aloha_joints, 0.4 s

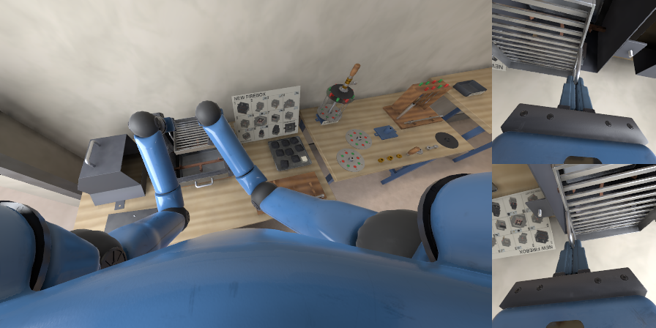R joints -38 32 97 -18 -92 22, 613 110 370, 63 10 -77, -16 99 0, 6. L joints 9 15 125 0 -100 1, 582 293 369, 63 10 -77, -16 99 -1, 6. Torso joints 718. Base. Camera 96 -3 905, 48 -3 -88, -6 -100 0
[0.151, 0.268, 2.174, -0.004, -1.747, 0.012, 0.06, -0.659, 0.558, 1.685, -0.311, -1.608, 0.380, 0.06, 0.718, 0.000, 0.000, 0.000]

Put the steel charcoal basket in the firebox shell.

[0.218, 0.160, 2.067, 0.030, -1.534, -0.038, 0.00, -0.700, 0.512, 1.527, -0.337, -1.419, 0.475, 0.00, 0.718, 0.000, 0.000, 0.000]
